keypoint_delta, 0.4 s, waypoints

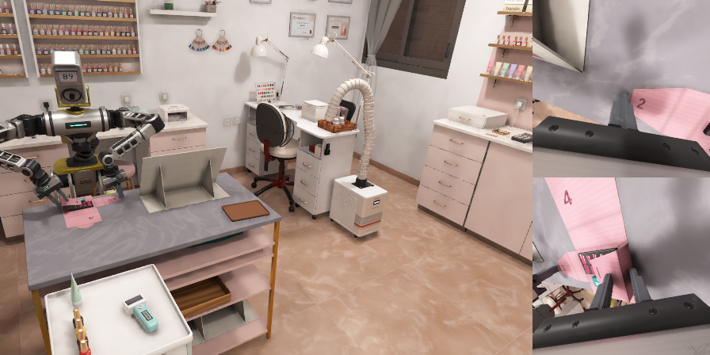R -902 859 1540, 39 89 24, -75 45 -48, 30. L -679 880 1678, 20 97 12, -82 23 -52, 0. Base. Camera 898, 2 41 91, 100 -6 0

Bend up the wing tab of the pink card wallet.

R501509500492505497498499501 L493501494494501497502499502 B500500500
